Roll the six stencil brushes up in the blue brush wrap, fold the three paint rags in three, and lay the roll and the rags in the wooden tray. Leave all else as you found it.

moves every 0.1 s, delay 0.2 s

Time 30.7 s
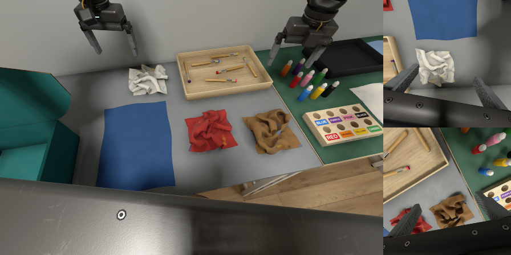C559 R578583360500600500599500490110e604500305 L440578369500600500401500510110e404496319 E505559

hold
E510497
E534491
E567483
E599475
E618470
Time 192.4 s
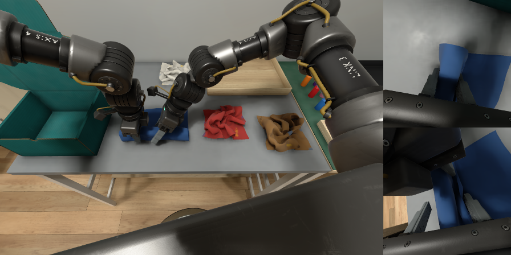C555 R467620329444582487500515599068e562538347 L451623329489599499500501600032e411519310 E486555

R500499502519500500500 L499500498490500500500
R500499502518500500500 L499499499490500500500
R500498502518500500500 L500499499490500500500
R500498502519500500500 L501498499490500500500
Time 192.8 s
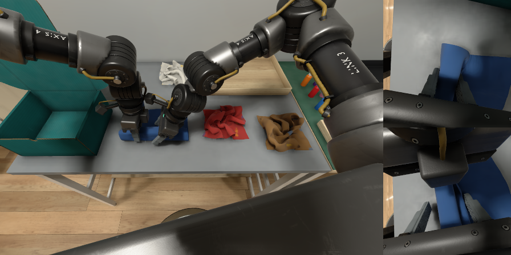C555 R467620329444582509500490599068e557535346 L451622328490598485500515599032e413521311 E486555

R500498502519500500500 L500498499490500500500
R500498502519500500500e468490494 L499498499488500500500
R500497502518500500500 L500498500486500500500
R499496501518500500500 L500497500486500500500
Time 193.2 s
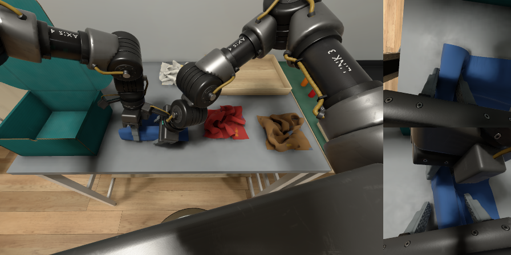C555 R467619330444577530500464593068e547532345 L451622328490595471500529596032e418522312 E486555

R500497501516500500500 L500497500487500500500
R500497501515500500500 L500497499488500500500
R500497501513500500500 L500497500490500500500
R500498501511500500500 L500498500491500500500
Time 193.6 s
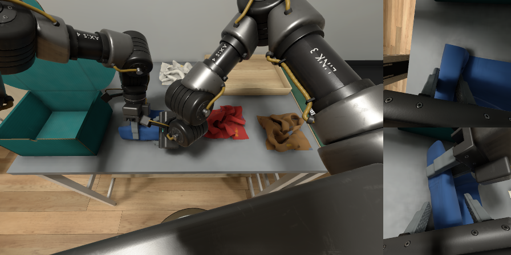C555 R467618331444569546500444583068e532528341 L451621328490588454500546589032e428526314 E486555

R500498501509501500500e463498483 L500498500493500500500
R500498501507501500500 L500499500494500500500
R500499501505500500500e478502489 L500498500496500500500
R499499501503500500500e488502494
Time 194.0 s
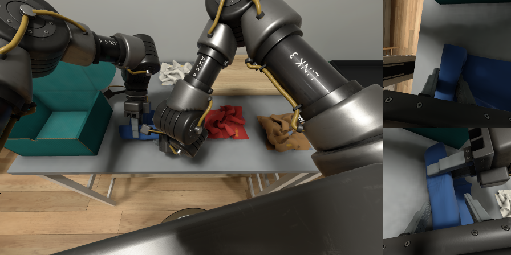C555 R467617331444562555500434575068e518527335 L451620328490583445499556583032e436529315 E486555

hold
hold
hold
R500500500500500500497
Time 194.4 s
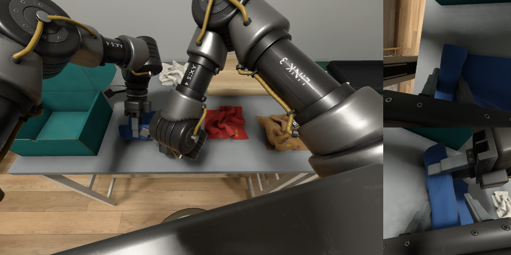C555 R467617331444561556500432573068e515527333 L451620328490582443499557582032e438529315 E486555

hold
R500501500
R500501500500500500496
hold
R500499500500500500497
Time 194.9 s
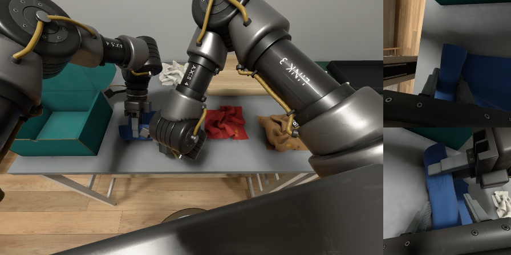C555 R467617331444561556500432573064e515528333 L451620328490582443499557582032e438529315 E486555

hold
R500499500500500500497
R500500500
R500500500500500500497
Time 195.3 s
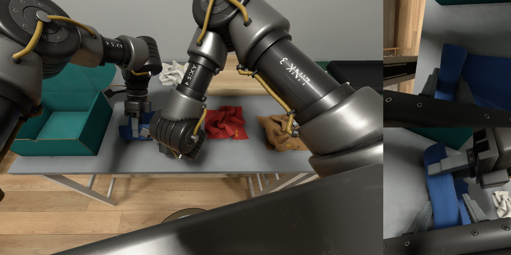C555 R467617331444561556500432573058e515528333 L451620328490582443499557582032e438529315 E486555

hold
R500500500501500500497
hold
R500500500500500500497
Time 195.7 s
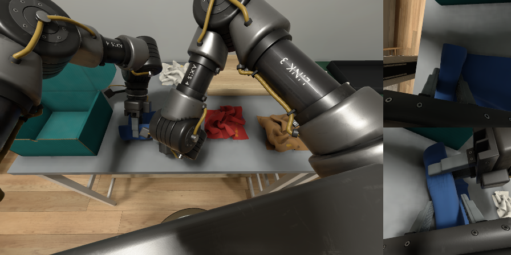C555 R467617331444561556500432573053e515528333 L451620328490582443499557582032e438529315 E486555

hold
R501499500500500500497
hold
R500499500500500500497 L500500499
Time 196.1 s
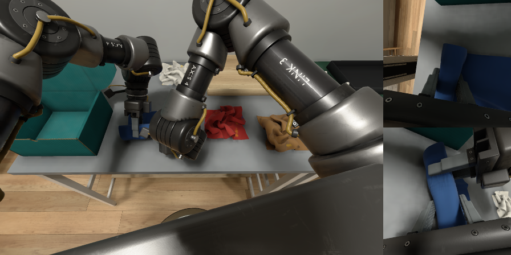C555 R467617331444561556500432573047e515528333 L451620328490582443499557582032e438529315 E486555

hold
R500500501
hold
R499500501
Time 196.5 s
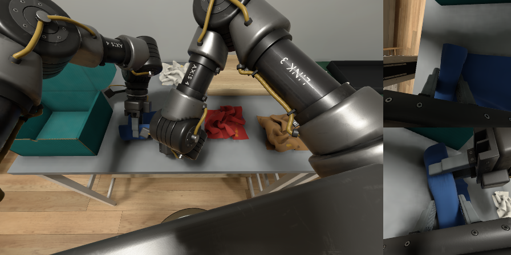C555 R467617331444561556500432573046e516528333 L451620328490582443499557582032e438529315 E486555

R499501500
hold
hold
R499501501
hold
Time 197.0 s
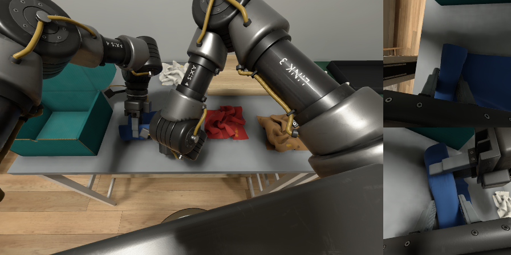C555 R467617331444561556500432573046e515528333 L451620328490582443499557582032e438529315 E486555

hold
R499501500
hold
R499501500
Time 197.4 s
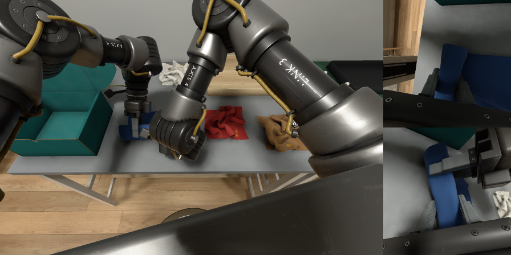C555 R466618331444561556500432573046e515528333 L451620328489582443499557582032e438529315 E486555

R499501500
R499502500
hold
hold
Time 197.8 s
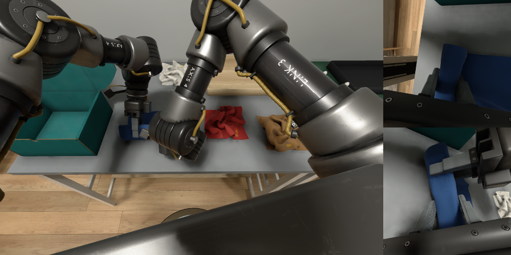C555 R466618331444561556500432573046e515529333 L451620328489582443499557582032e438529315 E486555

hold
hold
hold
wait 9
L501496502499501499534
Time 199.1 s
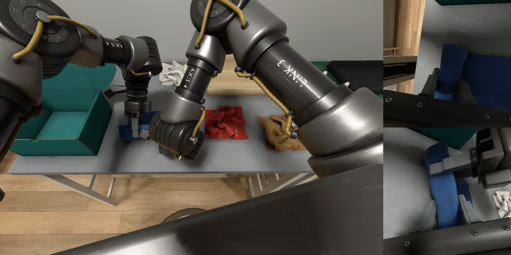C555 R466618331444561556500432573046e514529333 L451620328489582443499557582032e438529315 E486555

L502493504
hold
R500501499500500500497 L500497501500500500500
hold
hold
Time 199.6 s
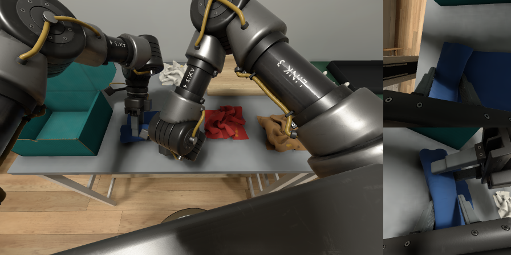C555 R466618331444561556500432573044e514529333 L451618329490581443500557582061e440529315 E486555

R500500500500500500497
hold
R500500500500500500497
hold
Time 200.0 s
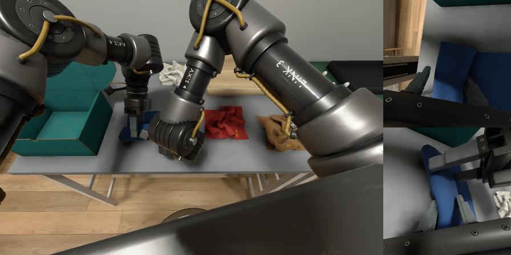C555 R466619331444561556500432573039e514529333 L451618329490581443500557582066e440529315 E486555

hold
hold
hold
hold
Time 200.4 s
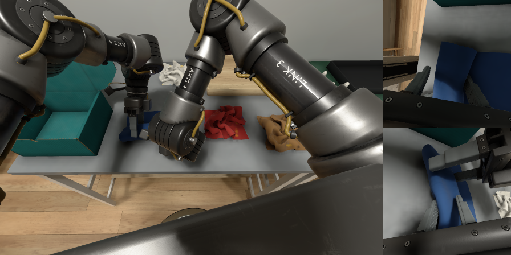C555 R466619331444561556500432573036e514529333 L451618329490581443500557582066e440529315 E486555

hold
R501499499500500500504 L500499501
R504496497 L501493505
R507492494 L502486509501500500500e512487496
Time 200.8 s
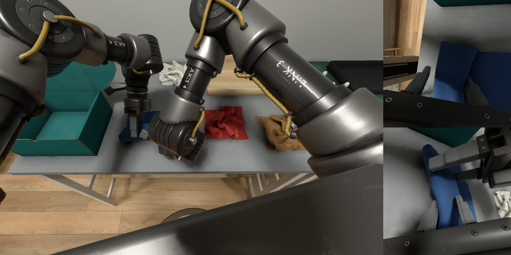C555 R466619331444561556500432573039e514529333 L451618329490581443500557582066e440529315 E486555

R507489493497500500500 L502482510504500500500
R505488493494500500500 L500483506508500500500
R502488497490501500500 L499487503513500500500
R499489499488500500500 L499491501517500500500
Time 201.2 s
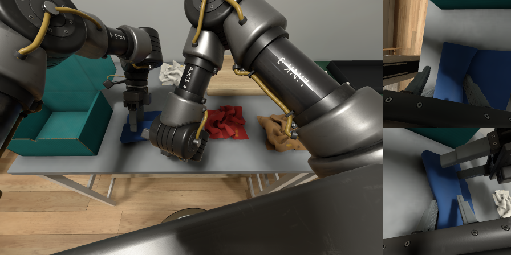C555 R469615329444563554500435576040e516524333 L452612333490584447500553585066e440522314 E486555

R496489500487500500500 L499492499519500500500
R496488500487499500500 L499492497519500500500
R497489500486499500500 L499492497519500500500
R498491502485500500500 L499493498519500500500
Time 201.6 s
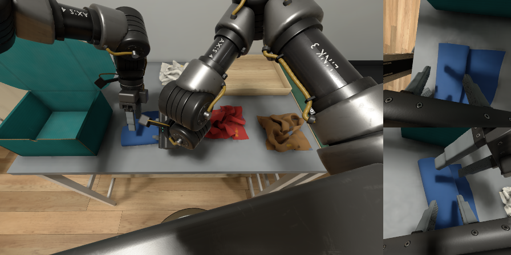C555 R468610328444571543500449586040e536524341 L451609332489595469500531595066e422514310 E486555

R498495504485500500500 L500495498517500500500
R499498505485500500500 L500497498516500500500
R500499505486499500500 L500498497514500500500
R500499505488500500500 L501498498512500500500
